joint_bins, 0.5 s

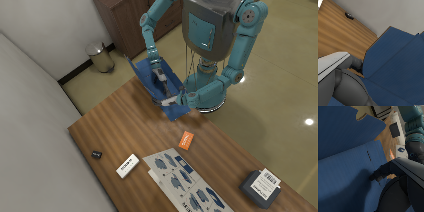R joints 50 29 -70 96 49 -41 -34, 489 -22 16, 42 3 -91, 5 100 6, 96, tips 16 -12 121, 21 94 126, 4 106 125. L joints 27 13 -13 80 79 -54 32, 551 58 108, -11 -98 -15, -95 6 31, 96, tips 15 12 123, 21 -97 126, 4 -106 125. Torso joints 303. Base. Camera 821 547 960, -21 -43 -88, -74 66 -14

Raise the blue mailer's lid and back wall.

128 128 128 128 128 128 128 218 127 128 129 128 127 129 128 128 128 79 133 140 171 148 134 86 253 128 128 128 128 128 128 128 128 128 128 128 128 128
